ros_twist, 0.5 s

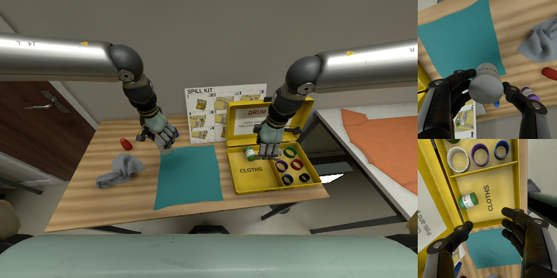R 442 -206 194, 1 1 -100, -100 1 -1, 52, tips 0 -36 145, 23 34 147, 0 34 147, -23 34 147. L 475 194 202, -1 0 -100, 26 97 0, 53, tips 0 34 145, 23 -28 146, 0 -36 147, -23 -30 146. Base. Head 0 52. Camera 130 0 654, 61 0 -79, 0 -100 0

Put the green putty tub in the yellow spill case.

right_twist: {linear: {x: 0.046, y: -0.011, z: -0.050}, angular: {x: -0.03, y: -0.04, z: 1.19}}
right_gripper: {position: 0.066}
right_thumb: {thumb_x: 0.000, thumb_y: -0.003, thumb_z: 0.000}
right_index: {index_x: 0.000, index_y: 0.003, index_z: 0.000}
right_middle: {middle_x: 0.000, middle_y: 0.003, middle_z: 0.000}
right_ring: {ring_x: 0.000, ring_y: 0.003, ring_z: 0.000}
left_twist: {linear: {x: 0.000, y: 0.000, z: 0.000}, angular: {x: 0.00, y: 0.00, z: 0.00}}
left_gripper: {position: 0.038}
left_thumb: {thumb_x: 0.000, thumb_y: 0.000, thumb_z: 0.000}
left_index: {index_x: 0.000, index_y: 0.000, index_z: 0.000}
left_middle: {middle_x: 0.000, middle_y: 0.000, middle_z: 0.000}
left_ring: {ring_x: 0.000, ring_y: 0.000, ring_z: 0.000}
cmd_vel: {linear: {x: 0.000, y: 0.000}, angular: {z: 0.000}}
head: {pan: 0.00, tilt: 0.00}
